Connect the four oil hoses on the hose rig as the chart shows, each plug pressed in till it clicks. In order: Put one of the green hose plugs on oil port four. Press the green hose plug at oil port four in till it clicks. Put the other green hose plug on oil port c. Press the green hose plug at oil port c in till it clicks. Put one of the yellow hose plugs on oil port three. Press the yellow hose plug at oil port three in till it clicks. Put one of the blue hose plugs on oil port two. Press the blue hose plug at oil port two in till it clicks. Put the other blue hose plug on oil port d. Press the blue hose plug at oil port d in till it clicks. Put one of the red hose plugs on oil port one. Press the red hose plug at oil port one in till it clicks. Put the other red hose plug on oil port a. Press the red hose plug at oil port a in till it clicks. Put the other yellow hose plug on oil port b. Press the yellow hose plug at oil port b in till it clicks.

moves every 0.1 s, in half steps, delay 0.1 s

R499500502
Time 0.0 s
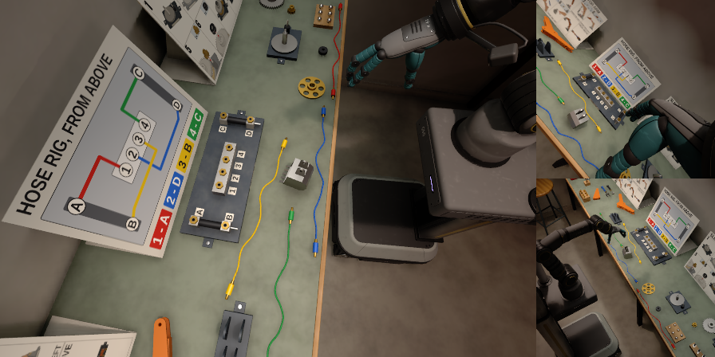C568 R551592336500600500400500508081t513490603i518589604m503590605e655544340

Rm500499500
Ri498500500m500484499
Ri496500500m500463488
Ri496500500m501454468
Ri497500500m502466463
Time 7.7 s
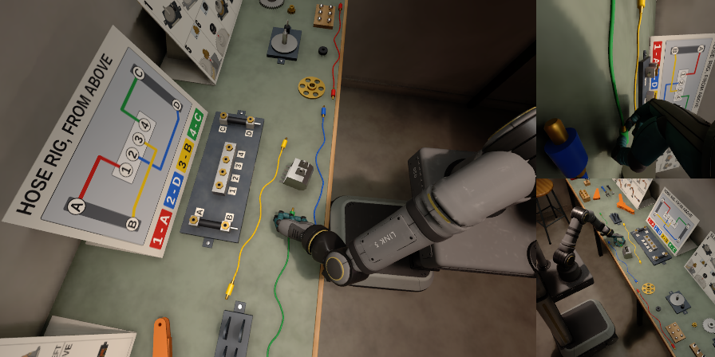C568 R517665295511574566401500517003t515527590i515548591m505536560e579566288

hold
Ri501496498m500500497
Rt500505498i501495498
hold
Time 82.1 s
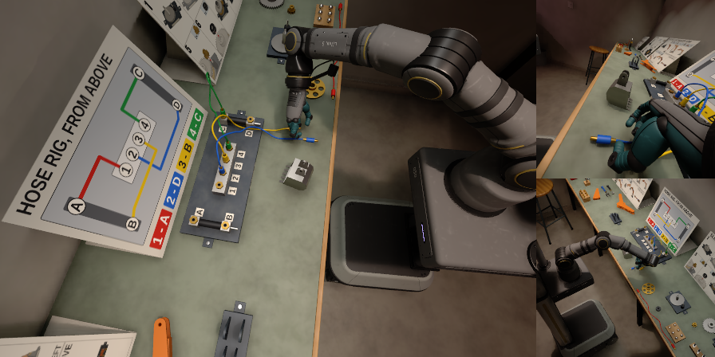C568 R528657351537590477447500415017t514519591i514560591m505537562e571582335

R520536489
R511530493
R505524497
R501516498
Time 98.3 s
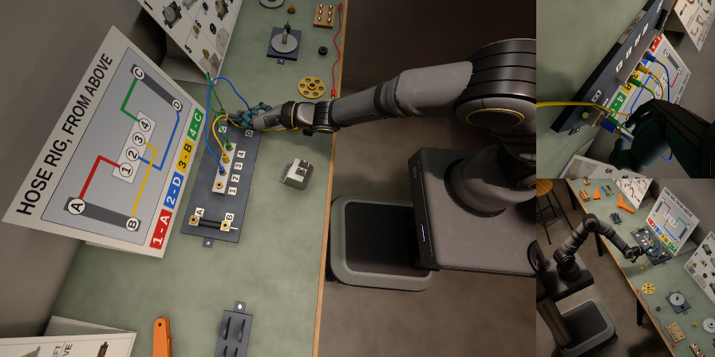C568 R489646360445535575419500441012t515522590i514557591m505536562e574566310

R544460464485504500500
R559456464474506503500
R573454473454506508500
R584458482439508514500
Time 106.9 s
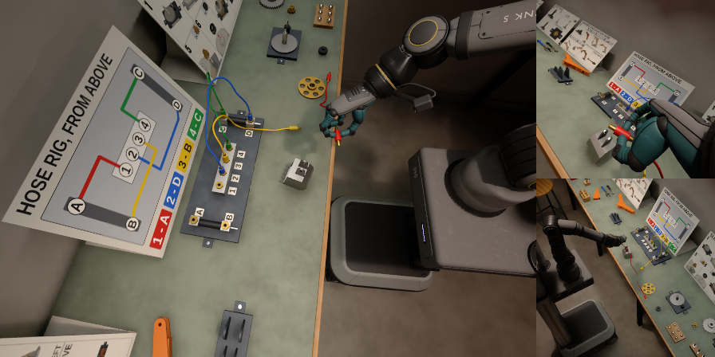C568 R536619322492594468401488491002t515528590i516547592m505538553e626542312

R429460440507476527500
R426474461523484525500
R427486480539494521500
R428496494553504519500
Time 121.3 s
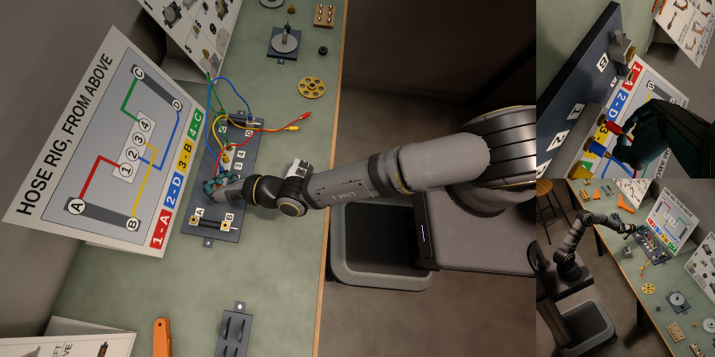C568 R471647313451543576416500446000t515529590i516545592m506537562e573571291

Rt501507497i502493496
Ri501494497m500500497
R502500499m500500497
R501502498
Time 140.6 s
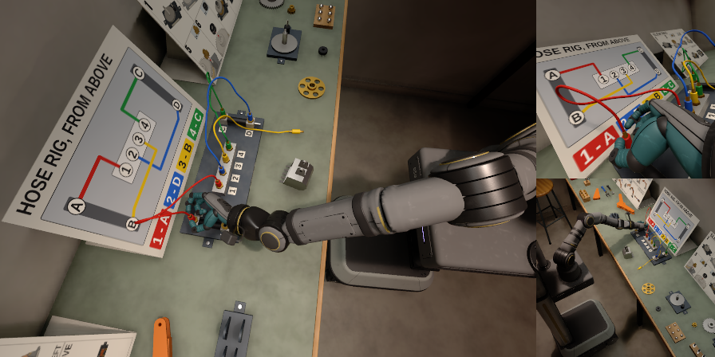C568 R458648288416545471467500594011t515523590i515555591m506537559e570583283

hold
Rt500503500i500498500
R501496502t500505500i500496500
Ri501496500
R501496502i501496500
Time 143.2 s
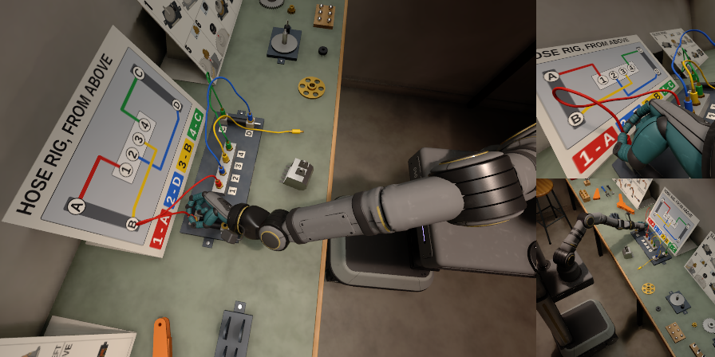C568 R458648289415544470467499594000t515531590i516545592m506537553e570583283

R498522501
hold
hold
R502518499
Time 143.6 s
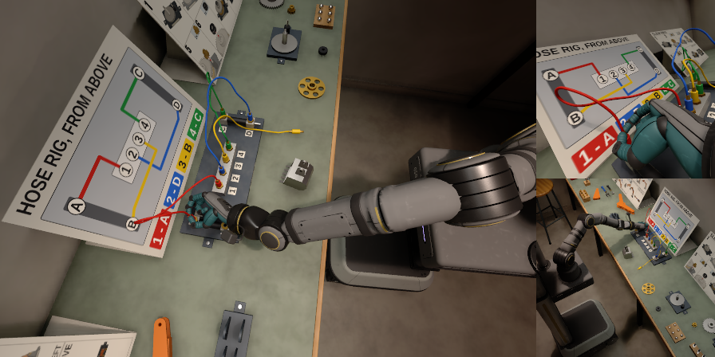C568 R457649289415544471467499594000t516531590i516545591m506537553e569585283

hold
hold
hold
hold
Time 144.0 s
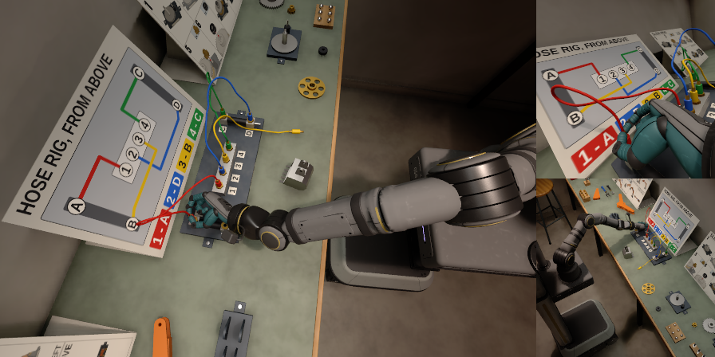C568 R458649289415544471467499594000t516531590i516545591m506537553e569584283

R499510498
R499504496e502502493
hold
hold
R500508500
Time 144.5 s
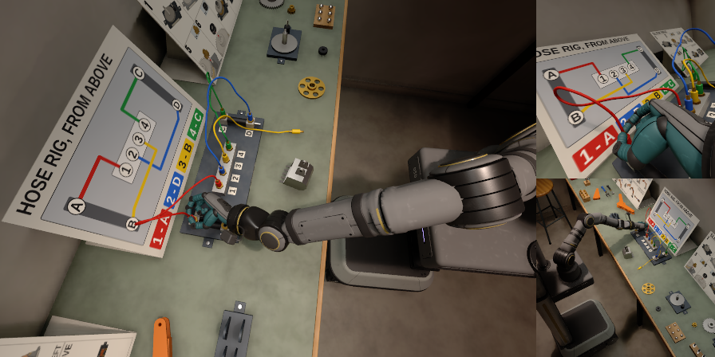C568 R457648288415544470467500594000t516531590i516545592m506537553e570584282

R500510500
R500514500
R500516500
R500518500
R500520500
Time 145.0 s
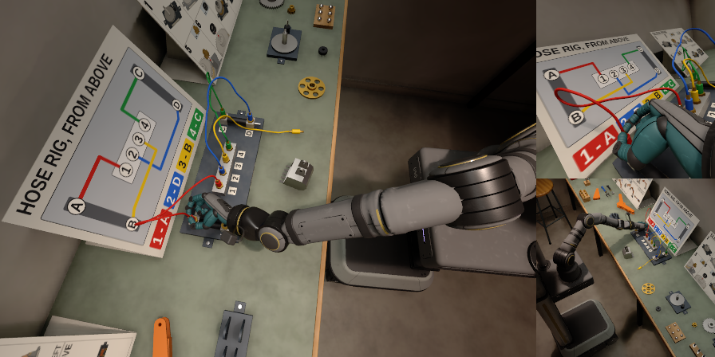C568 R457649288415544470467499594000t516531590i516545591m506537553e570585282

R500522500
R500524500
hold
hold
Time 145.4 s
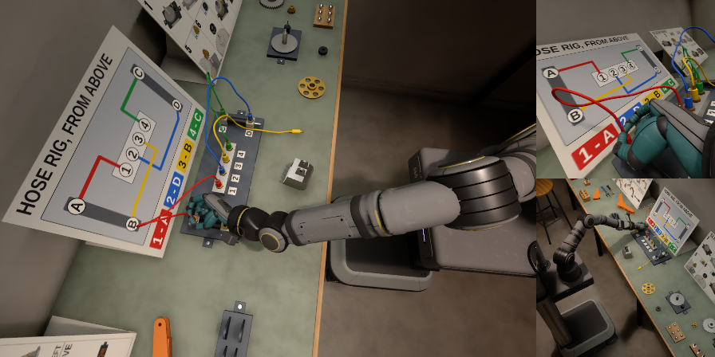C568 R457650288415544471467499594000t516531590i516545591m506537553e569585282

R500516500
hold
Rt500506498
R500512500t500504499i501497498m500500501
R500506500t499497501i500505500m500500505
R500502500t498490502i498513500
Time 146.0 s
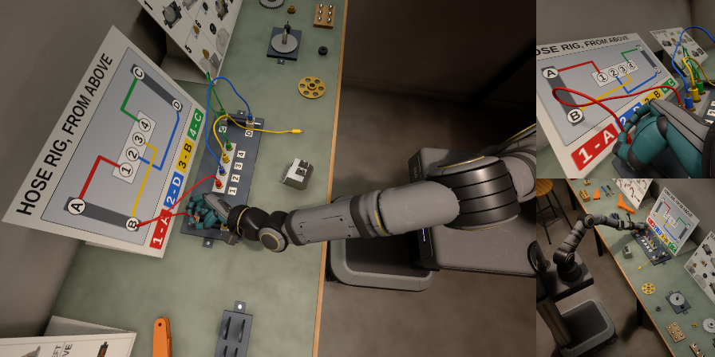C568 R457650288415544470467499594000t516531589i516545591m506537553e569585282

R500496500t498489501i498514501m500499507
R501492502t499491500i498513501m499499506
R501488502i499505500
R505488503i500501500
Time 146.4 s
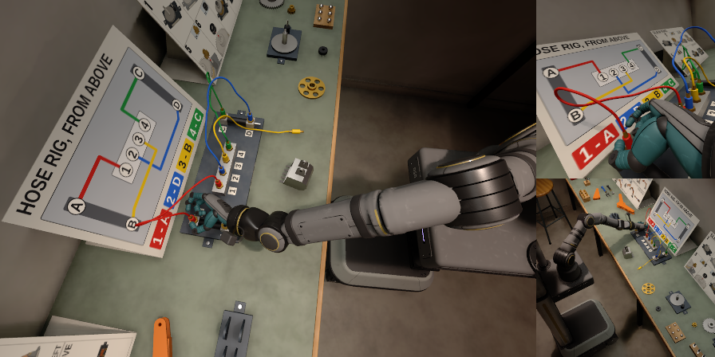C568 R457649288416545470467500594015t514520590i514560592m505536561e570585282

R512488505i500499500
R525478508499500498500
R538466513501500496500
R558450516504500491500
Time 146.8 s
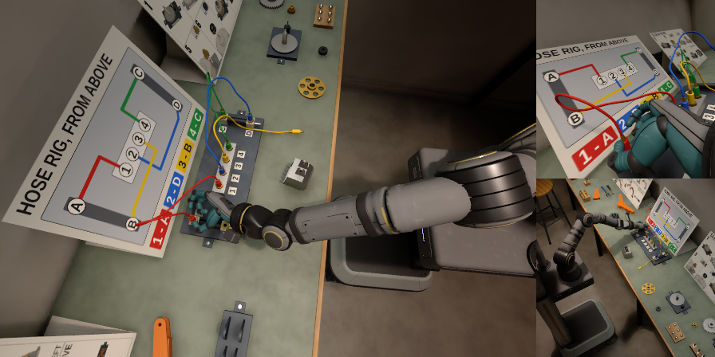C568 R460646289416545470467500594016t514519590i514560591m505536562e571582282

R577438517508500483500
R597430514512500474500
R609424515518502464500
R615426522520502460500
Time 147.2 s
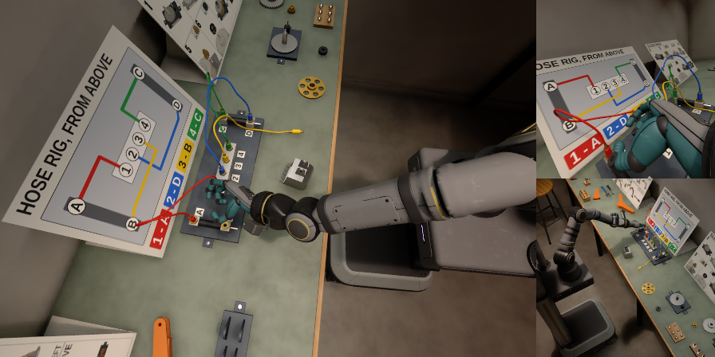C568 R474636292421555473467498594016t514519590i514560591m505536562e580567283

R614430532522504457500
R607438555523504453500
R596444576524506448500
R587450595522506443500
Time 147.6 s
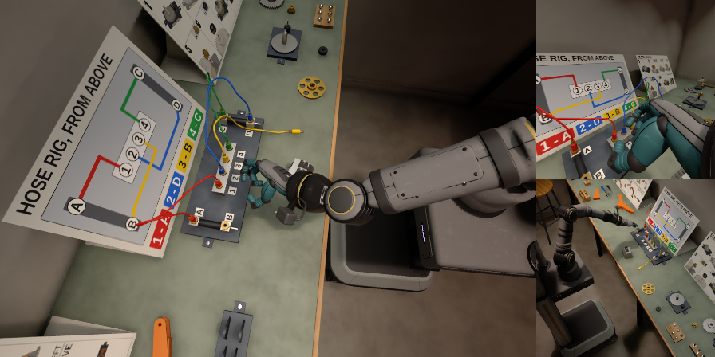C568 R493625299436575484468493594016t514519590i514560591m505536562e596551291

R580456607521506437500
R569470616521506428500
R560488619519506423500
R545518616518506417500
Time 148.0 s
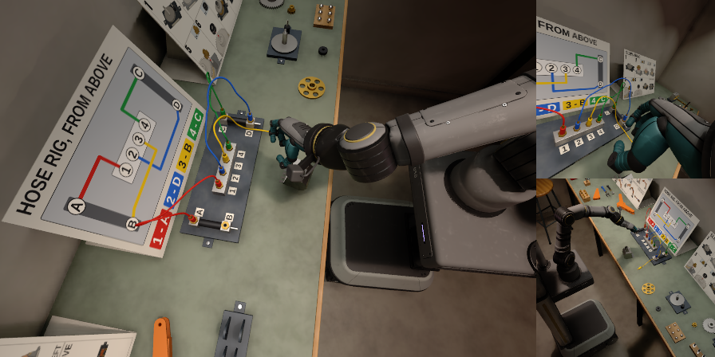C568 R507619318468595498469492595016t514519590i514560591m505536562e605545301

R532546616517504413500
R521572614518504411500
R515590614519502413500e372586507
R510602603517502423500e379598511
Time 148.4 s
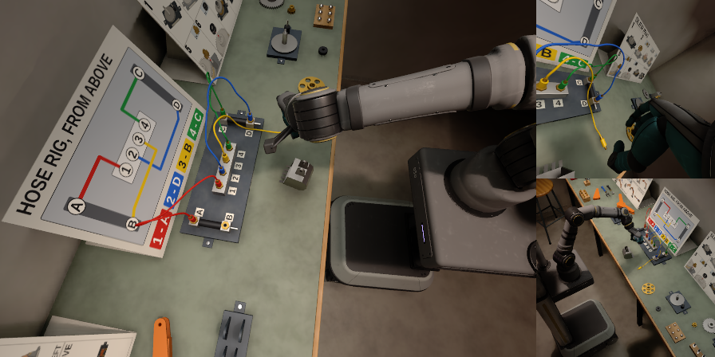C568 R514627338518598509469497595016t514519590i514560591m505536562e592551303

R509604589515502438500e396602515
R506596564512500458500
R505584544508500473500
R504564524
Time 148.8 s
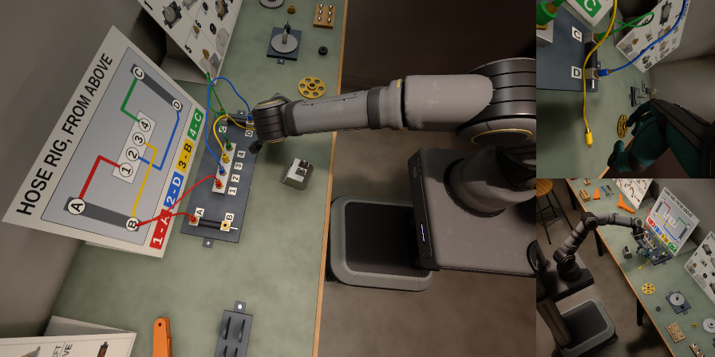C568 R516644353552584517469500595016t514519590i514560591m505536562e573568305

R503546510
R501526504
R501510502500500500500
hold
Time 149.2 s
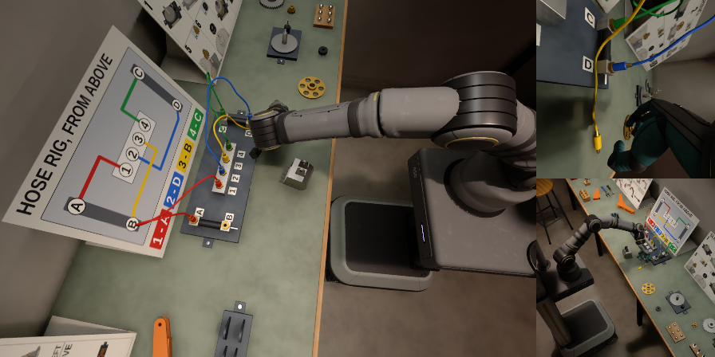C568 R517651355555582518469500595016t514519590i514560591m505536562e569574306

R500500500
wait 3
R504506501
R511514501
R517530504500498500500
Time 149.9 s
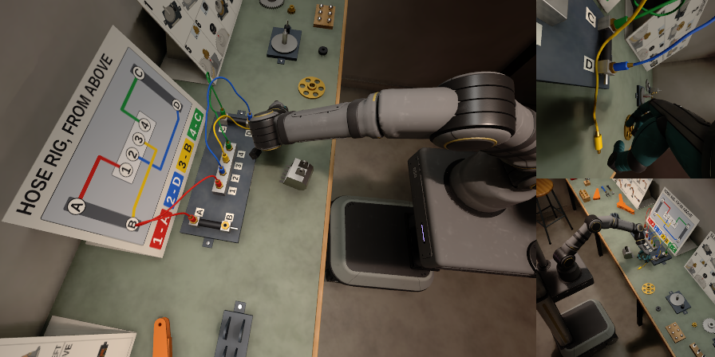C568 R517652355555582518469500595016t514519590i514560591m505536562e569574306

R524540504
R526546506
R522546505
R516540504e494512491
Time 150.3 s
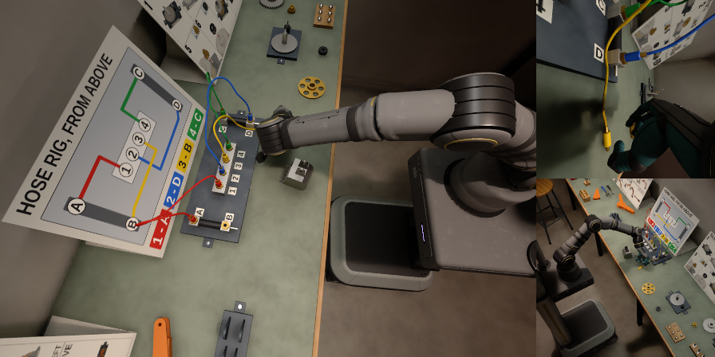C568 R520658355555582518468500595016t514519590i514560591m505536562e569575306

R509534504
R504522501
R502516501
hold
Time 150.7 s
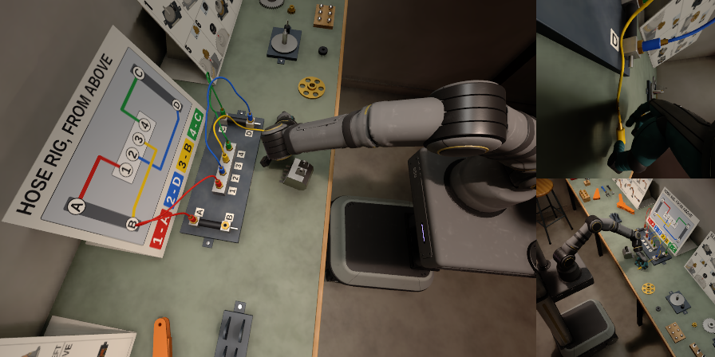C568 R523664356555582518468500595016t514519590i514560591m505536562e567577305

hold
hold
R502500501
hold
R502502501
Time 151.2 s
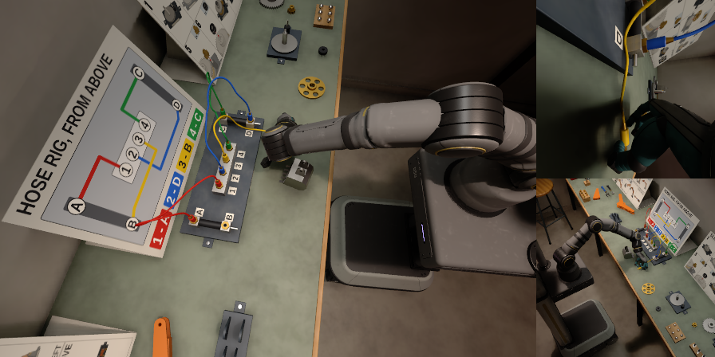C568 R523665356554582518468500595016t514519590i514560591m505536562e567577305

hold
hold
R501500502
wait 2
Rt500505500i500495500
hold
Ri500495500
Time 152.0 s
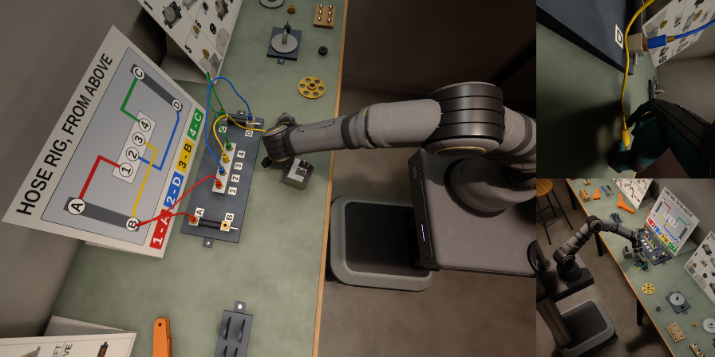C568 R523665356554582518468500595013t514521590i514557592m505536562e567577305

Ri500495500
Rt500501500i500495500
Rt500502500i500495500
Rt501503500i501495500
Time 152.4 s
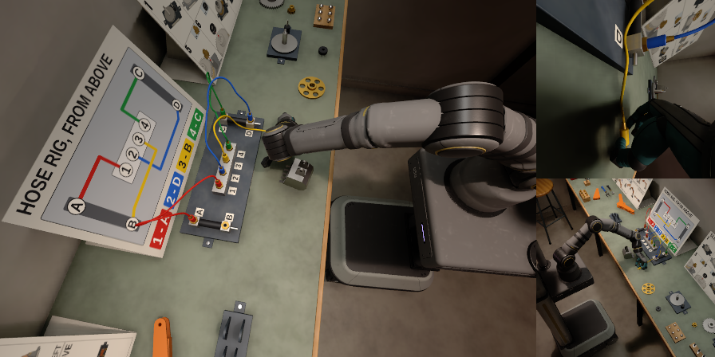C568 R523665356554582518468500595007t514524590i515553592m505536562e567577305

Ri501495500
Rt500501500i500499500
Rt500502498i500496498m500501499
Rt500507496i501493495m501500498
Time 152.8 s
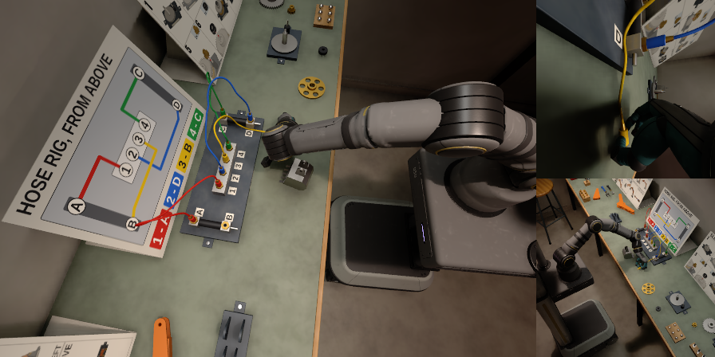C568 R523665356554582518468500595005t515526591i515550592m505536562e567577305

Rt501510495i502490494m501500497
Rt501506497i501494497m500500497
Rt501503499i500498500m500500497
Rm500500497
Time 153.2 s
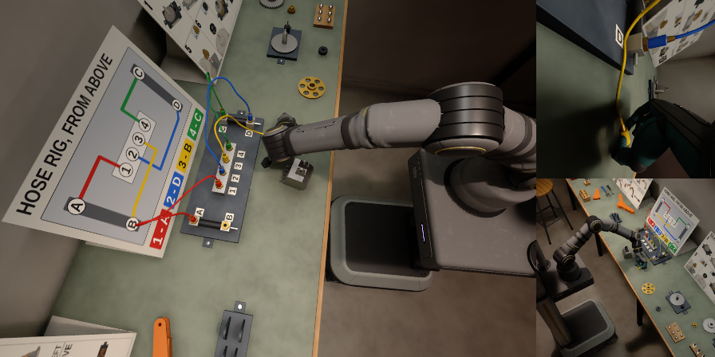C568 R523666356554582518468500595003t514527590i516548590m505536559e567577305

hold
Rt501505498i501495499m500500497
hold
R501496502
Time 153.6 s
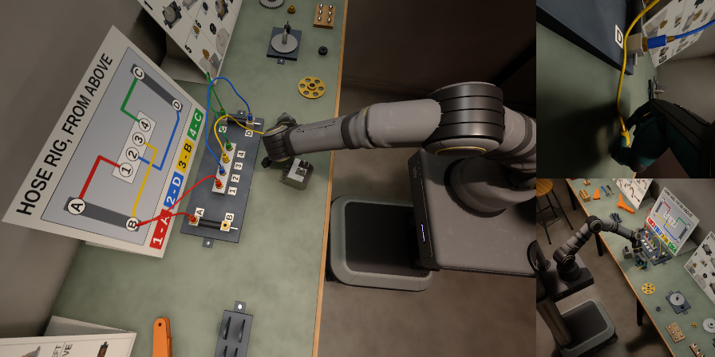C568 R523665356554582518468500595003t515527590i516548591m506536555e567577305

R500490500t501506498m500501498
R500476500
R500460500499498502500
R499438498498498509500
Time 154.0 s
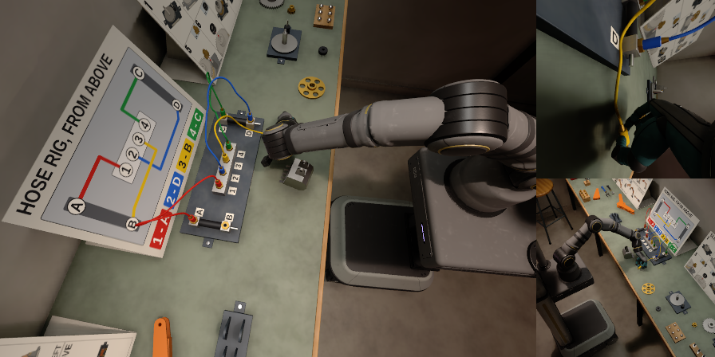C568 R523663356554582518468500595003t515527590i516548592m506537553e568576305

R497414497495500520500
R494392491491500535500
R493374487486498551500t501507497i501494497
R490370476484496564500t501508496e615396497
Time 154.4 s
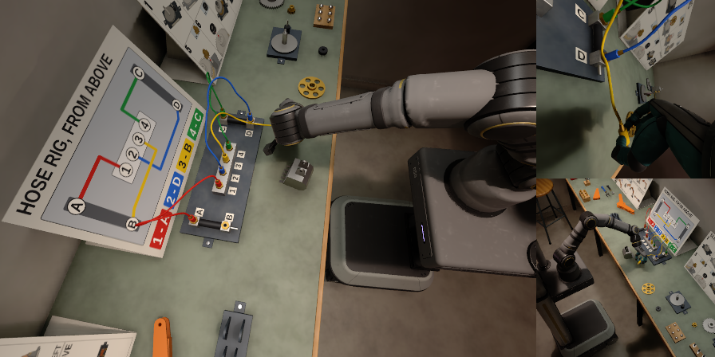C568 R522648355542589515468499595003t515527590i516548592m506537553e575566305

R486374460482496573500t501509496i501492496
R480390437481496577500t501511495
R474408418481496577500t502512494i502491495
R469428398480494575500i502490495
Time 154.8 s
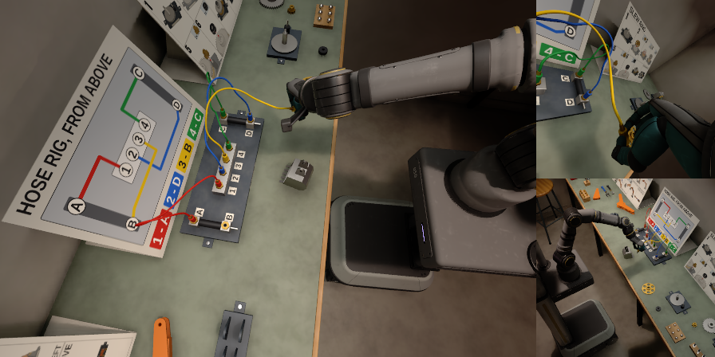C568 R518628347500600505466495594003t514527590i515548591m506537553e596549305

R464444385479494570500i501490494
R460464376480492565500t502510495i500491495
R455482373478494559500t502506497i500495497
R450502372479494553500t501505497i500496498
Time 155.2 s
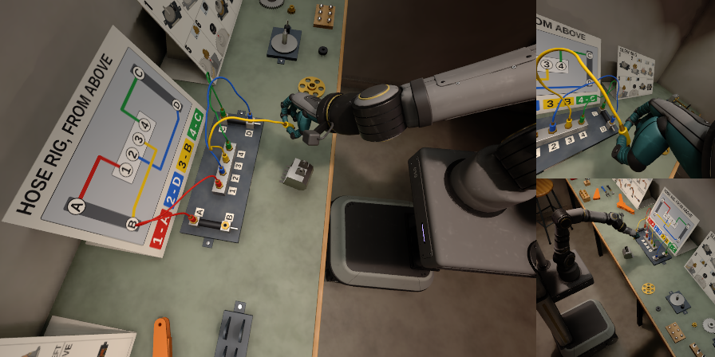C568 R511618327459591493465492593002t515527590i516548591m506537553e610543306

R446518373477494547500
R442534379476494543500
R434546389475494540500t501507497i501495498
R423558404477494537500t501508496i501494497
